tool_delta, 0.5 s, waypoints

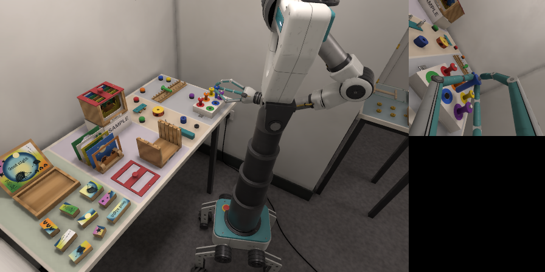R 94 658 1089, -88 6 47, 38 -50 78, 18, tips 0 -15 198, 13 8 199, -13 8 199. Base. Camera 1595, 3 68 74, 100 -4 0

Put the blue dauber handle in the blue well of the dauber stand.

R491496498499501500485t500518494i475486489m525487489 B500500500
